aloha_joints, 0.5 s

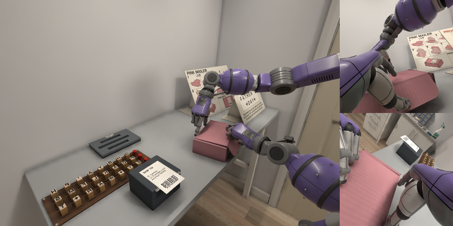R joints 81 6 -50 48 77 -76 -69, 569 29 75, 2 -1 -100, -9 100 -1, 63, tips 12 -7 124, 14 98 126, 6 43 70, -10 41 62. L joints 7 12 -27 115 -14 -15 41, 433 -9 67, 54 -51 -67, -77 1 -64, 40, tips 21 -9 125, 15 -84 125, 6 -43 74, -10 -40 66. Torso joints 461. Base. Camera 252 672 449, 56 -73 -39, -79 -61 1
[0.126, 0.207, -0.466, 2.004, -0.244, -0.268, 0.709, 0.41, 0.021, -0.009, 0.125, 0.015, -0.084, 0.125, 0.006, -0.043, 0.074, -0.010, -0.040, 0.066, 1.415, 0.097, -0.874, 0.840, 1.339, -1.334, -1.205, 0.66, 0.012, -0.007, 0.124, 0.014, 0.098, 0.126, 0.006, 0.043, 0.070, -0.010, 0.041, 0.062, 0.461, 0.000, 0.000, 0.000]

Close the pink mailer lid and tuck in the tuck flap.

[0.189, 0.206, -0.567, 2.213, -0.273, -0.785, 0.744, 0.73, 0.010, 0.013, 0.122, 0.015, -0.099, 0.125, 0.006, -0.043, 0.074, -0.010, -0.040, 0.065, 1.409, 0.100, -0.868, 0.837, 1.347, -1.334, -1.214, 0.64, 0.015, -0.006, 0.125, 0.016, 0.099, 0.126, 0.006, 0.044, 0.070, -0.010, 0.042, 0.062, 0.460, 0.000, 0.000, 0.000]
